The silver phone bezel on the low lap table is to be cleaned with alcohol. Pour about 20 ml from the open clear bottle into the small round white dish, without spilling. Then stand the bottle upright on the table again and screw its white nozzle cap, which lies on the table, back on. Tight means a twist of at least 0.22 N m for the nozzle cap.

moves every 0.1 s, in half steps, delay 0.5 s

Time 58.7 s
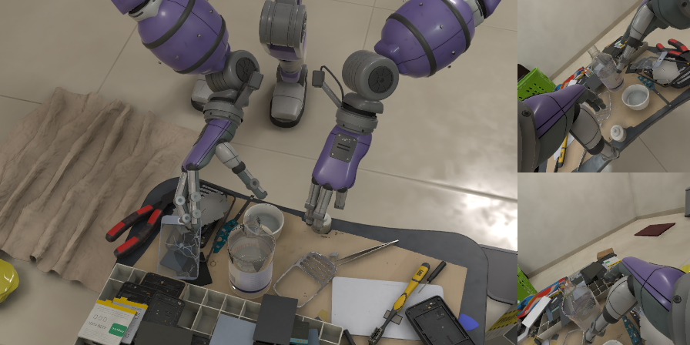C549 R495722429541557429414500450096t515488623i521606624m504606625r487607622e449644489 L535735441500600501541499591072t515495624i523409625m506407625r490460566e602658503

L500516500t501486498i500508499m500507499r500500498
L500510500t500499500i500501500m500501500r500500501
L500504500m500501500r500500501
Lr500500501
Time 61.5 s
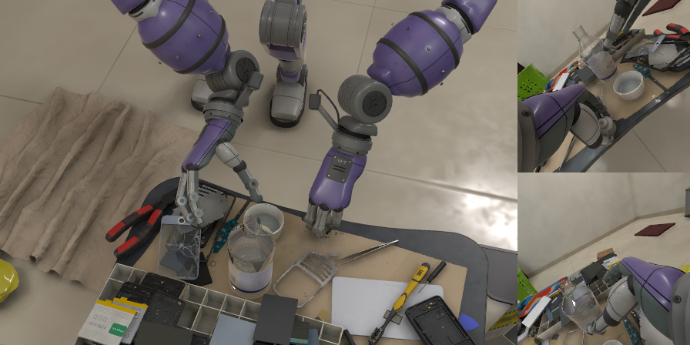C549 R495722429541557429414500450084t515497624i521596626m504597625r488597622e449644489 L535745441501600500541500591025t515474624i524434625m506434624r490460562e599663504

R520518467 L481416447491508507500t503474492m500511496
R521516465 L477416445488510508500t503474491i498515495r500499499
R519514469e522528515 L471424449488510508500t503473491r500499499
R518512473 L461428452485512509500
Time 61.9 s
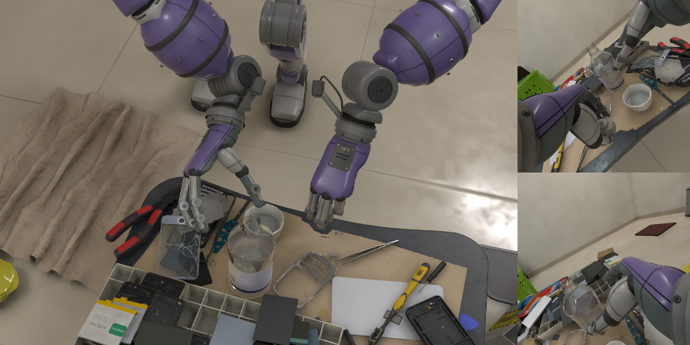C549 R497724426542557429414500450084t515497624i521596626m504596625r488597622e452646490 L534732437499600497544503590025t515474624i524435625m506434625r490459558e602655501

R513508477 L449444460485514509500t503472491i497516495m500512495
R512506481 L441456465483514510500t504472490e475506472
R508504486 L437474474485512509500t504471490m499513495
R506502491 L441488485485512509500i497517494
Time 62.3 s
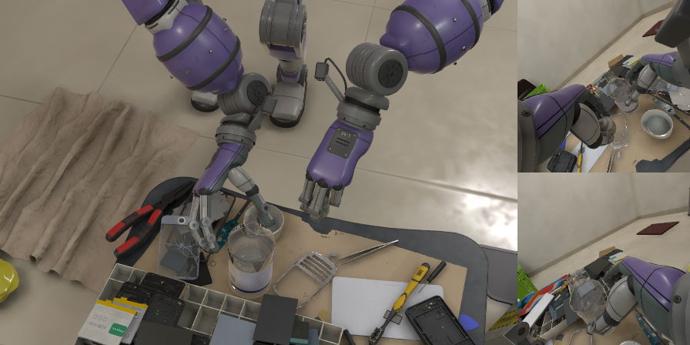C549 R501728419541557429414500450084t515497624i521596626m504596625r488597622e458652492 L529714426493599490549512586025t515474624i524435625m506434625r490458556e601651497

R502502494 L452500491488510508500
L462506498491508505500
L475508498494504504500
L485508500497502503500
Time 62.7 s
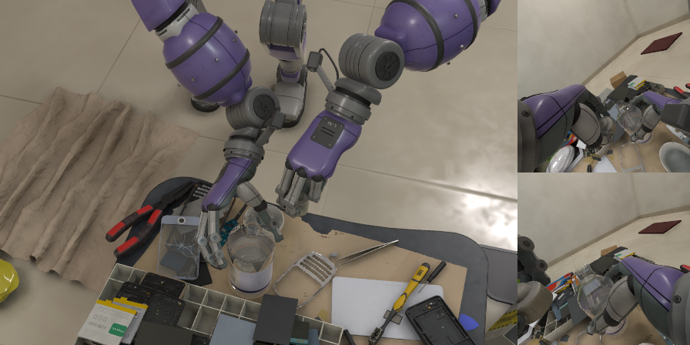C549 R504729414541557429414500450084t515497624i521596626m504596625r488597622e462656495 L517702417485597480556525579025t515474624i524435625m506434625r490457555e596652491

L493506501497502501500
hold
hold
hold
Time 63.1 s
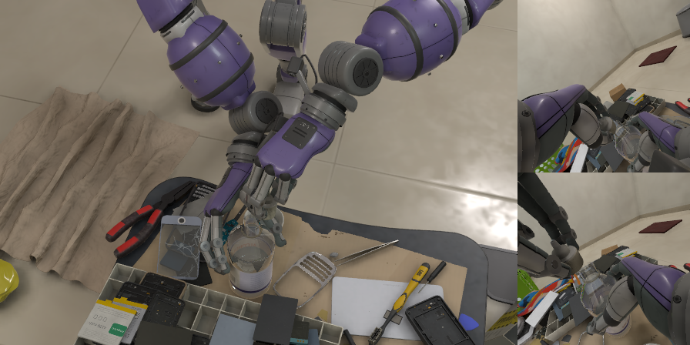C549 R504730413541557429414500450084t515497624i521596626m504596625r488597622e463656495 L508702415479594475560533573024t515474624i523435625m505435625r490457555e592656490

L500504500
L498508499503500499500
L496510498
L499508497
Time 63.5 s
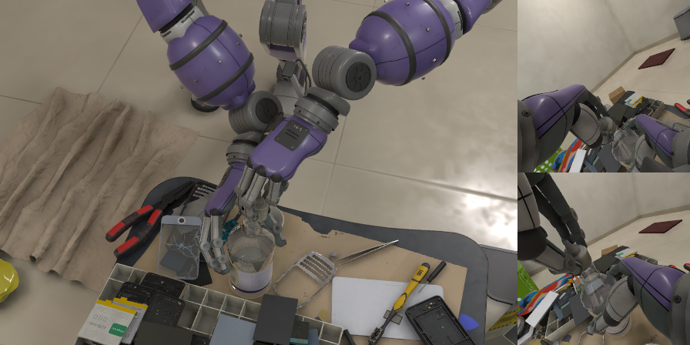C549 R504730413541557429414500450084t515497624i521596626m504596625r488597622e463656495 L506703416478594473560535572024t515474624i523435625m505435625r490457555e591657490

L498508499
L497506497
L495502496
L496500494501500498500
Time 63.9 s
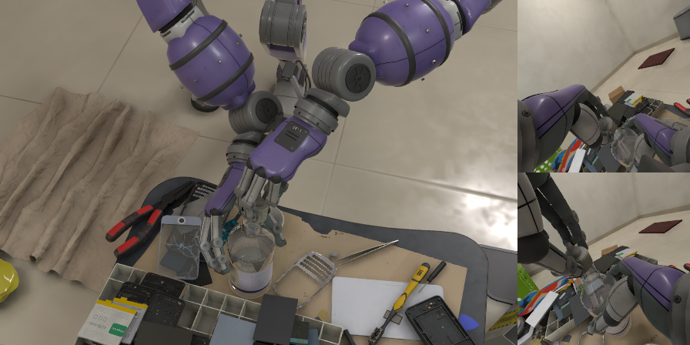C549 R504730413541557429414500450084t515497624i521596626m504596625r488597622e463656495 L506704415478594474560534572024t515474624i523435625m505435625r490457555e591658489

L496500494506500496500
L495500491513498490500
L493500491519498484500
L492502493523500481500
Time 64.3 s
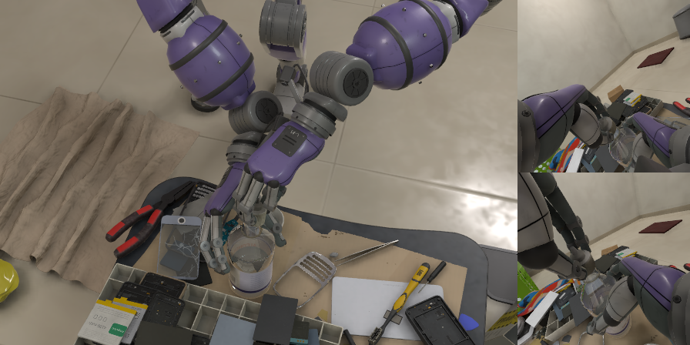C549 R504730413541557429414500450084t515497624i521596626m504596625r488597622e463656495 L505706415478594474560534572024t515474624i523435625m505435625r490457555e590658489

L494502493525500480500
L494504493525500480500
L496504494520502482500
L498506499510502491500t502471490m501512495
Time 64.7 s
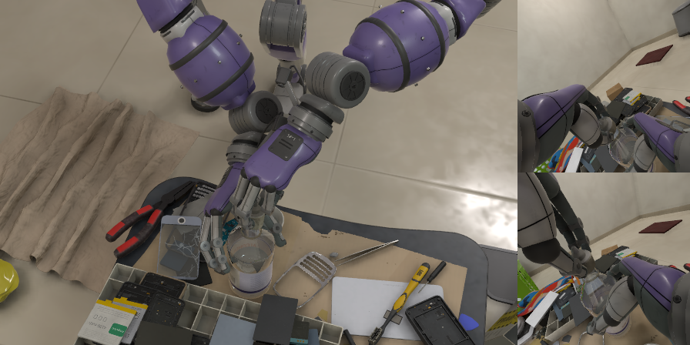C549 R504730413541557429414499450084t515497624i521596626m504596625r488597622e463656495 L504706414483597480561526575024t515474624i523435625m505435625r490457555e586656485

L502508501503500497500e496494494
L501510503
L502510501
L502510501
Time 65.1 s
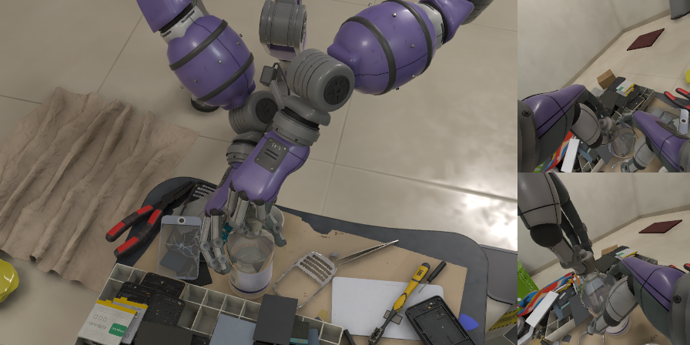C549 R504730413541557429414500450084t515497624i521596626m504596625r488597622e463656495 L504707413497600498563503577024t515474624i523435625m505435625r490457555e579653478

L502510501
L499512502
L499516502
L500500500t505471490
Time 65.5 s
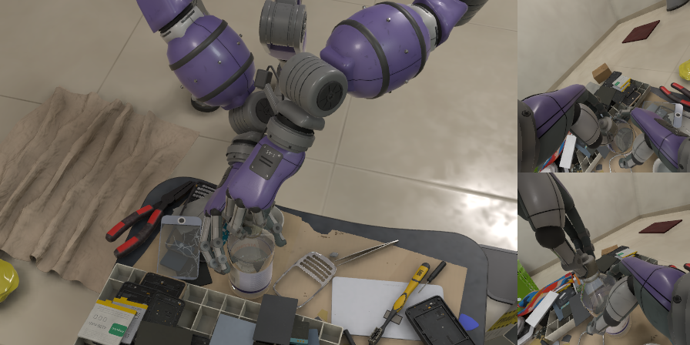C549 R504730413541557429414500450084t515497624i521596626m504596625r488597622e463656495 L504709413500600501564499577025t514474624i524435625m507434625r490457555e578653477

L502500501
hold
hold
hold
